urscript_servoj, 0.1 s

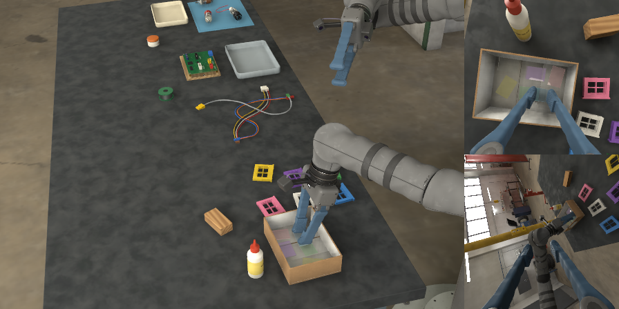R joints 57 45 -43 129 -127 62 -90, 511 -16 1167, 46 81 -35, -22 -28 -93, 40. L joints 72 35 -79 87 -147 99 29, 638 190 875, 24 3 -97, 13 -99 0, 23. Camera 888 1160 1852, -8 -80 -60, -99 14 -5
servoj([0.9973, 0.7796, -0.7512, 2.2513, -2.2198, 1.0906, -1.5752]) # right
rq_move(174) # right
servoj([1.2652, 0.6035, -1.3843, 1.5243, -2.5653, 1.7315, 0.5062]) # left
rq_move(208) # left

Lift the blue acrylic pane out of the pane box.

servoj([1.2725, 0.6144, -1.3873, 1.5371, -2.5512, 1.7188, 0.4989]) # left
